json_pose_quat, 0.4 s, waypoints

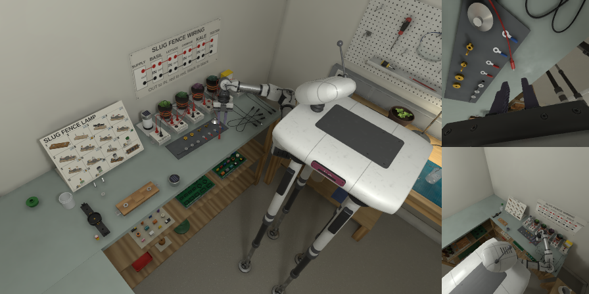R 650 -18 956, -28 31 -91, -74 -68 -1, 24. Base. Camera -95 968 2166, 39 -53 -76, -74 -67 9
{"arm": {"position": [0.650, -0.018, 0.956], "rotation": [0.089, -0.895, 0.391, 0.197], "gripper": 0.024}, "base": [0.000, 0.000, 0.000]}

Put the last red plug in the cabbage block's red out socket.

{"arm": {"position": [0.640, 0.000, 0.907], "rotation": [0.125, -0.862, 0.419, 0.256]}}
